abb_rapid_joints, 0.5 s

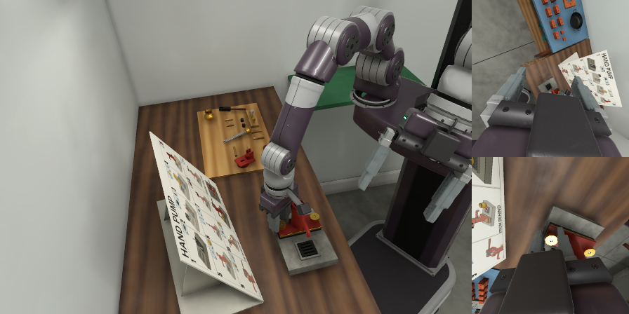R joints -7 37 30 78 0 34 91, 495 -137 63, 0 0 -100, -99 -11 0, 29. L joints -6 11 -6 104 0 41 36, 518 142 402, 51 -5 -86, 42 -86 30, 94. Torso joints 693. Base. Camera 909 292 815, -43 -62 -66, -77 63 -8
T_ROB_R: MoveAbsJ [-6.8,37.1,30.5,78.3,-0.1,34.0,90.7], vmax, fine, tool0;
T_ROB_R: g_MoveTo 28.8;
T_ROB_L: MoveAbsJ [-5.9,10.6,-5.8,103.6,-0.1,41.1,35.8], vmax, fine, tool0;
T_ROB_L: g_MoveTo 94.0;
Set_torso [693.2];
Set_base [0.0,0.0,0.0];

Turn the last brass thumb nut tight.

T_ROB_R: MoveAbsJ [-7.2,38.4,29.6,76.7,-0.1,35.3,38.0], vmax, fine, tool0;
Set_base [0.1,0.0,0.0];
